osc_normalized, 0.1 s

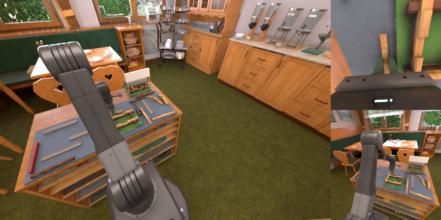R 609 -34 786, 0 0 -100, -100 2 0, 15. Base. Camera -98 -44 1402, 61 -38 -70, -53 -85 0

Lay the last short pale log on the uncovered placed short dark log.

[0.001, 0.003, 0.069, 0.000, 0.000, 0.000, 0.84, 0.000, 0.000, 0.000]
